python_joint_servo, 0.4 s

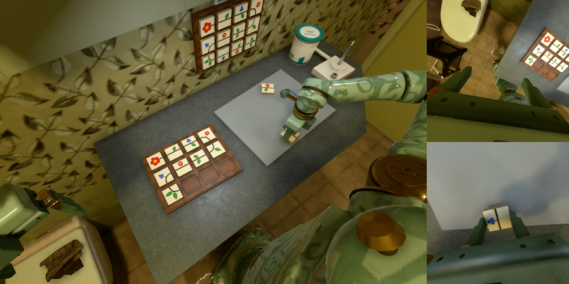R joints 69 95 -77 132 -126 93 10, 304 -409 38, 0 -1 -100, 1 -100 1, 51. L joints 135 43 -103 92 164 -128 95, 464 238 320, 0 0 -100, 0 -100 0, 110. Torso joints 340. Base. Camera 244 69 682, 33 -35 -88, -74 -67 -1
right.servo_j([1.207, 1.666, -1.344, 2.304, -2.205, 1.625, 0.166])
right.gripper.move(0.051)
left.servo_j([2.353, 0.744, -1.800, 1.607, 2.860, -2.233, 1.658])
left.gripper.move(0.110)
torso.move(0.340)
base.move(0.000, 0.000, 0.000)

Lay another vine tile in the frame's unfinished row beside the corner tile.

right.servo_j([1.257, 1.547, -1.231, 2.352, -2.233, 1.836, 0.085])
right.gripper.move(0.048)
left.servo_j([2.352, 0.744, -1.800, 1.607, 2.860, -2.233, 1.657])
